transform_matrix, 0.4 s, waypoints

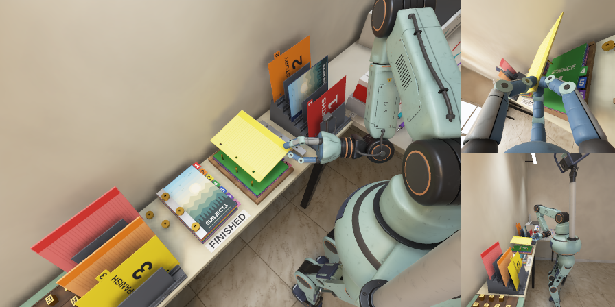R 324 8 123, 75 66 -6, 7 -17 -98, 0, tips 0 -10 145, 5 3 145, -4 3 146. Base. Camera 59 434 803, 45 -35 -82, -68 -73 -6
matrix: 0.659 0.065 0.749 0.324 -0.732 -0.171 0.659 0.008 0.171 -0.983 -0.065 0.123; gripper: 0.000; thumb: 0.000 -0.010 0.145; index: 0.005 0.003 0.145; middle: -0.004 0.003 0.146
base: 0.000 0.000 0.000

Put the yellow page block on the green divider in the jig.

matrix: 0.643 0.015 0.765 0.318 -0.756 -0.146 0.638 0.015 0.121 -0.989 -0.083 0.062; gripper: 0.043; thumb: 0.000 0.020 0.124; index: -0.029 -0.016 0.109; middle: 0.031 -0.018 0.108
